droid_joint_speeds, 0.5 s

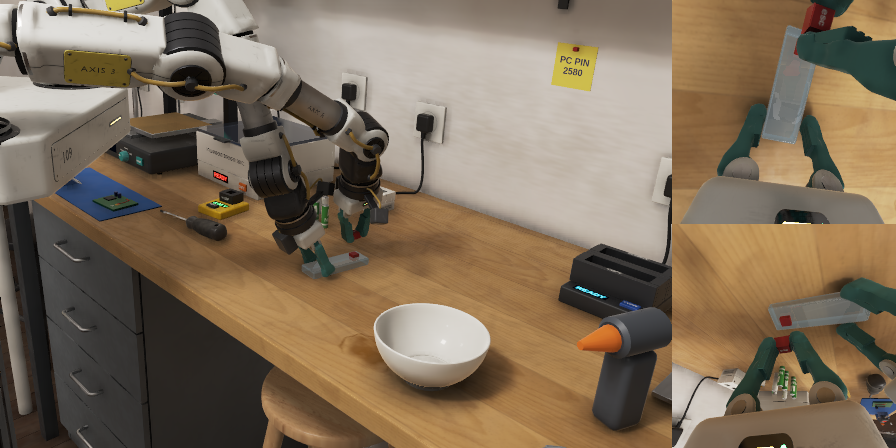R joints -14 86 33 41 -21 51 -100, 556 124 65, -1 30 -96, -79 -59 -17, 13. L joints -26 65 -3 97 -80 22 138, 493 82 22, 37 28 -88, 60 -80 0, 39. Torso joints 807. Camera 517 -959 510, 0 93 -37, 100 1 5

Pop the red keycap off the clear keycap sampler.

[0.08, -0.14, -0.02, 0.20, -0.01, -0.05, 0.03, 1.00, 0.00, 0.00, 0.00, 0.00, 0.00, 0.00, -0.01, 0.16, 0.000]
